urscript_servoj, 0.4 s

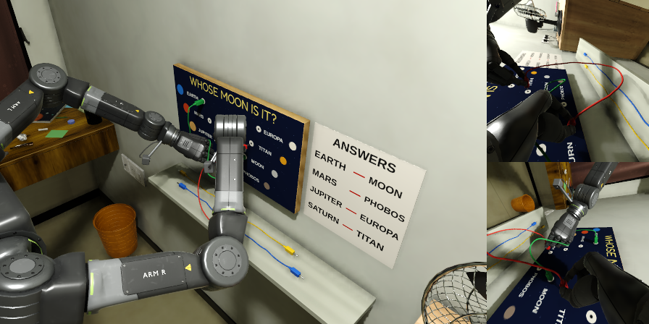R joints 74 22 -47 82 66 -66 -59, 638 -45 1118, 70 1 -71, -1 100 0, 1, tips 16 36 124, 17 58 125, 6 45 62, -10 43 56, -22 41 51. L joints 109 31 -131 85 17 5 38, 637 94 996, 70 -8 -71, -3 99 -14, 1, tips 13 -36 126, 16 -58 127, 6 -45 63, -10 -43 56, -22 -42 51. Torso joints 318. Base. Camera 17 -720 1695, 57 60 -57, 73 -68 0
servoj([1.2890, 0.3779, -0.8242, 1.4265, 1.1496, -1.1497, -1.0356]) # right
rq_move(253) # right
set_thumb([0.016, 0.036, 0.124]) # right
set_index([0.017, 0.058, 0.125]) # right
set_middle([0.006, 0.045, 0.062]) # right
set_ring([-0.010, 0.043, 0.056]) # right
set_little([-0.022, 0.041, 0.051]) # right
servoj([1.8957, 0.5484, -2.2836, 1.4757, 0.3047, 0.0923, 0.6551]) # left
rq_move(252) # left
set_thumb([0.013, -0.036, 0.126]) # left
set_index([0.016, -0.058, 0.127]) # left
set_middle([0.006, -0.045, 0.063]) # left
set_ring([-0.010, -0.043, 0.056]) # left
set_little([-0.022, -0.042, 0.051]) # left
set_torso([0.318])
set_base([0.000, 0.000, 0.0000])

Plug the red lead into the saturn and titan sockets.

servoj([1.3055, 0.3568, -0.8197, 1.3607, 1.1851, -1.1532, -1.0935]) # right
rq_move(255) # right
set_thumb([0.018, 0.053, 0.118]) # right
set_index([0.019, 0.042, 0.119]) # right
set_middle([0.006, 0.045, 0.063]) # right
set_little([-0.021, 0.040, 0.052]) # right
servoj([1.9324, 0.4976, -2.3405, 1.4488, 0.3533, 0.0807, 0.7225]) # left
rq_move(255) # left
set_thumb([0.015, -0.049, 0.122]) # left
set_index([0.018, -0.044, 0.122]) # left
set_little([-0.021, -0.041, 0.051]) # left
set_base([0.000, 0.000, 0.0001])
